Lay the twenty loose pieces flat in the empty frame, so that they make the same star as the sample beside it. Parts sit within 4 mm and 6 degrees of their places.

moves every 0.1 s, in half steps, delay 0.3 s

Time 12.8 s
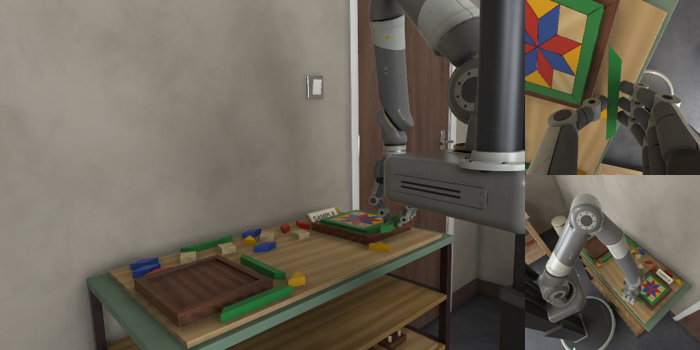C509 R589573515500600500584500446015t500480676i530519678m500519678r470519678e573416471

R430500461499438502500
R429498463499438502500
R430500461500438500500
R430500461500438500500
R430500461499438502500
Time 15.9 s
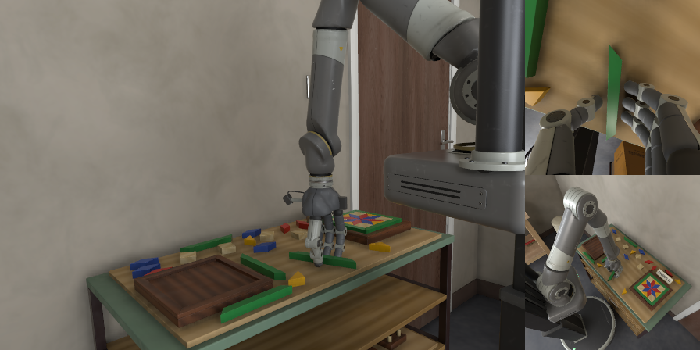C509 R535587486500600500550500587036t500470676i530529678m500529679r470529679e551423464

hold
R500498500
R500488500
R500468500
R504450509e530464474
R506438525e541462476
R511450554501490498500e538474495
R517474590504476498500e528498527
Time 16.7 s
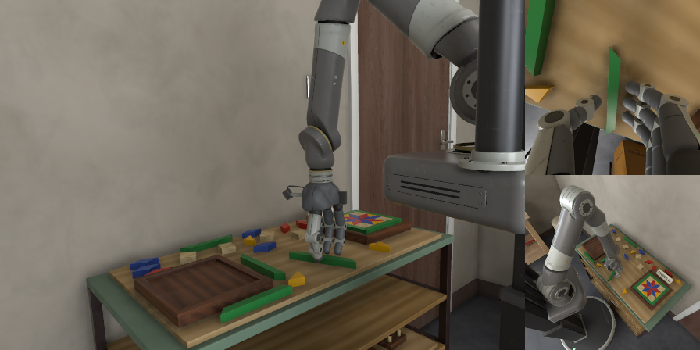C509 R535582486500600500550500587038t500468676i530530679m500530679r470530679e553420461

R522494612504468498500e523516550
R525500619504466498500e525522555
R526498617506464499500e527524555
R526496617506464499500e527526555
R525498616504466500500
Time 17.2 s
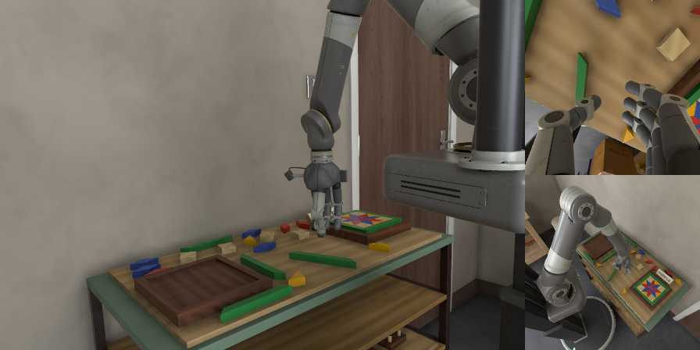C509 R540574508501600502533498594038t500468676i530530679m500530679r470530679e562417464

R523500618504466500500
R526498617507466500500
R526498617507466500500
R525498616506466501500
R525498616506466501500
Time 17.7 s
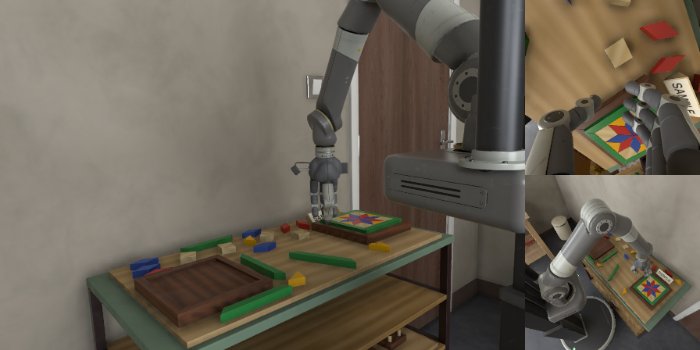C509 R547573540500600506500494600038t500468676i530530679m500530679r470530679e571425480

R526498617506464501500
R525498616506464501500
R525498616505466503500
R526498615505466503500
R524500606505468503500
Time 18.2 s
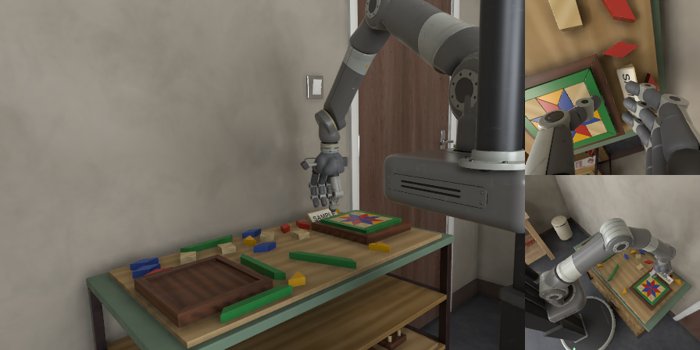C509 R554572573497599510466489594038t500468676i530530679m500530679r470530679e581437495

R520502593505472503500
R515506575505480503500
R511512554
R506512532503498499500
R502506513
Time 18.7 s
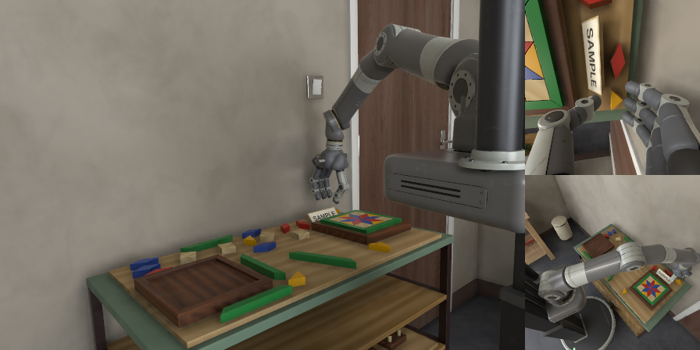C509 R560573602491599511441486579038t500468676i530530679m500530679r470530679e590459508

hold
R500498500
hold
hold
hold
